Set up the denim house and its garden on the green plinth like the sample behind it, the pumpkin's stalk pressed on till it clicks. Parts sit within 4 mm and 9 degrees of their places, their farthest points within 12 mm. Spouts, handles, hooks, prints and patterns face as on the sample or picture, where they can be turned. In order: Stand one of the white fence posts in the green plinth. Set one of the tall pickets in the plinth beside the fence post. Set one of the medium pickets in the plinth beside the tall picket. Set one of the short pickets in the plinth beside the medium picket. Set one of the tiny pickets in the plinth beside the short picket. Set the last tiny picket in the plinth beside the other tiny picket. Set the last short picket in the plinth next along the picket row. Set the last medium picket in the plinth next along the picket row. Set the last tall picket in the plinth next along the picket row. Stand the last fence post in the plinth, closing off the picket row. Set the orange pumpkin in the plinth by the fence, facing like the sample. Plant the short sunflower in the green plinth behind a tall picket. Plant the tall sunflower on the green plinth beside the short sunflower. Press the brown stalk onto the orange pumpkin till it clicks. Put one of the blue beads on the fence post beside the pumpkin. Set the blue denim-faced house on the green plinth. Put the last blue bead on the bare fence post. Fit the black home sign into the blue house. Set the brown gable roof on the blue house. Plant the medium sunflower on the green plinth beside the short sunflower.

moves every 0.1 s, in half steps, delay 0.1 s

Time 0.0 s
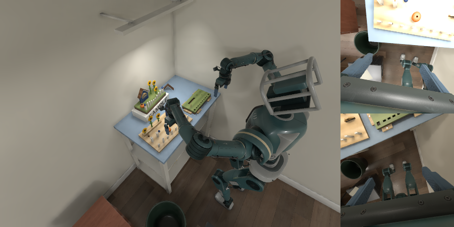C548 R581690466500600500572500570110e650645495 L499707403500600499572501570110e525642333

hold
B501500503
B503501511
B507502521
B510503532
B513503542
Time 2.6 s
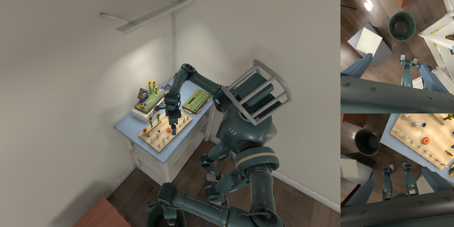C548 R498690395501600500493500600110e521645466 L494707292500600500492500600110e564642267

hold
hold
R497504503500506500460
R491508508500514500460
R486514510500524500460
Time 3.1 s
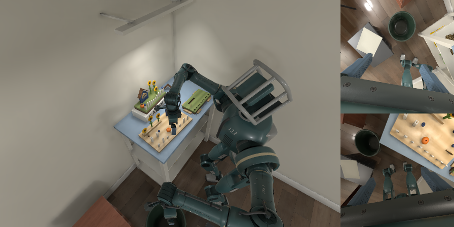C548 R497691396500600500497500600097e521645467 L494707292500600499493501600110e564642267

R483518514500532500460
R483520516500536500460
R483518516500538500460
R483518516500538500460
R481518515500538500467
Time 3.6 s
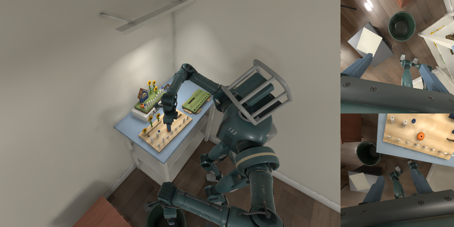C548 R493695400501600500530500595052e521647469 L494707292500600499493501600110e564642267

R481520515500538500500
R483520516500538500500e505498510
R483518516499538502500
R483518516499538502500
R483520516500538500500
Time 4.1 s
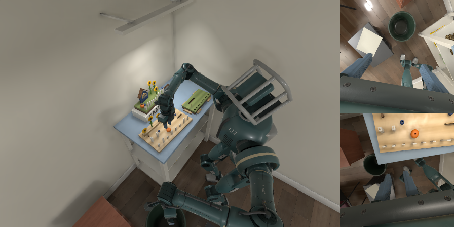C548 R488701404500600500562500579028e521647472 L494707292500600499492501600110e564642267

R483520516500538500500
R481518515500538500500
R481518513500538500500
R483520514500538500500
R483520516500538500500
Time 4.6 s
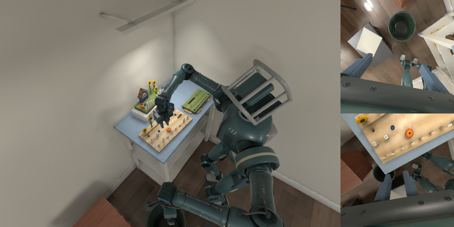C548 R483706408500600500586500552028e521649473 L494707292500600499492501600110e564642267

R483520516500538500500
R481520515500538500500e501500503
R481518515500538500500
R483516516500538500500
R483520516500538500500
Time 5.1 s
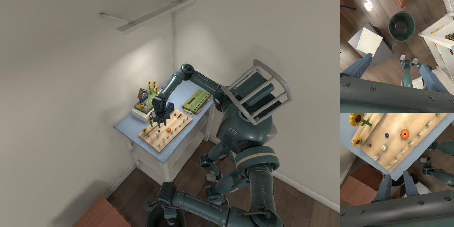C548 R478711412501600500598499518028e521650474 L494707292500600500492501600110e564642267

R482522517499538502500
R483520516499538502500
R483520516500538500500
R481524515500538500500
R481526515500538500500
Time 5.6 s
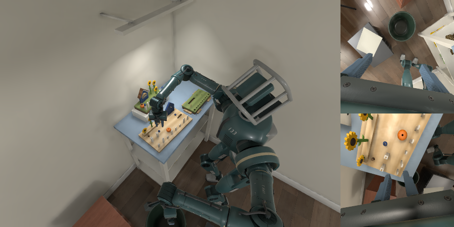C548 R473717417500600500598500482028e521653475 L494707292500600499492501600110e564642267

R483526514500538500500
R483528514500538500500e497504497
R483530514500536500500
R483532514500534500500
R485534514500532500500
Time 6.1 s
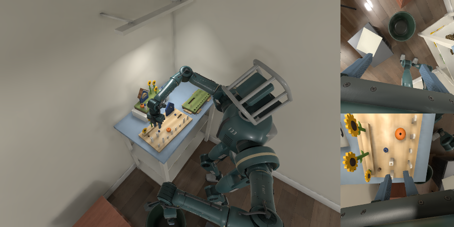C548 R469725420500600500586500450028e519655474 L494707292500600499492501600110e564642267

R486538512500530500500
R489542509500524500500
R489546507500518500500
R494540506500510500500
R497530503
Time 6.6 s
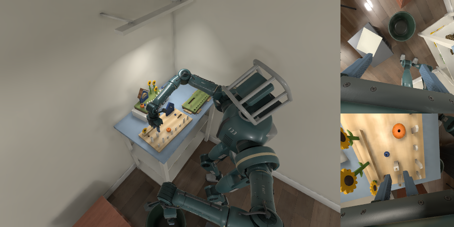C548 R466736423501600500574500433028e517660474 L494707292500600499492501600110e564642267

R497516501
hold
hold
hold
R501510498
R501524498
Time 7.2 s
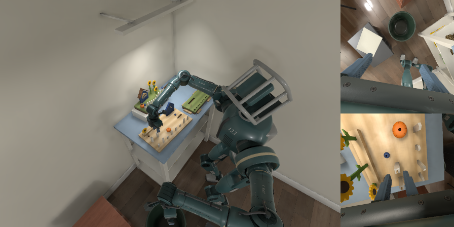C548 R466739423500600500575500433028e517662474 L494707292500600499492501600110e564642267

R500536500
R500540500
R500538500
R500532500
R500522500
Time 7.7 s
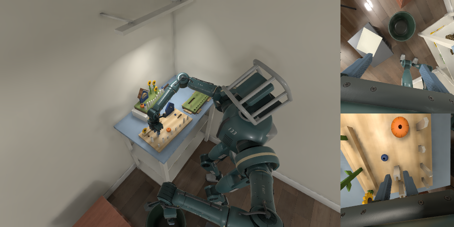C548 R466749423500600500575500433028e515666473 L494707292500600499492501600110e564642267

R500516500
hold
hold
hold
R500500500500500500472
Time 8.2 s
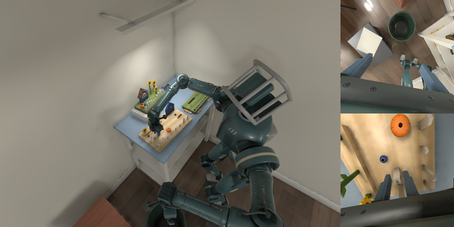C548 R466751423500600500575500433028e515668472 L494707292500600499492501600110e564642267

hold
hold
hold
hold
hold
R500490500
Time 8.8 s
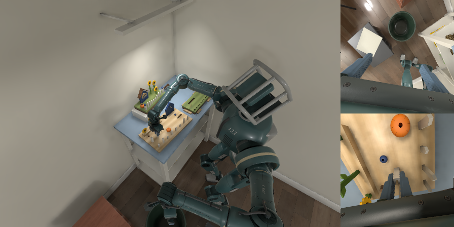C548 R466751423500600500575500433013e515668472 L494707292500600499492501600110e564642267

R500476500e504484501
R505458504e508472507
R512440510
R525434527
R547442546
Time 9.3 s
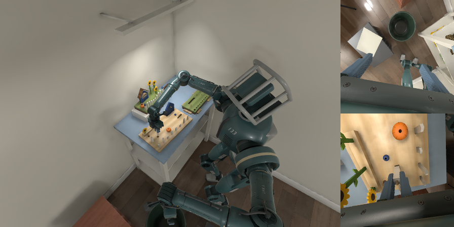C548 R468738426500600500575500433013e519660477 L494707292500600500492500600110e564642267

R565460562
R574478573500498500500
R579492577
R581496577501498498500
R581498577e584532580
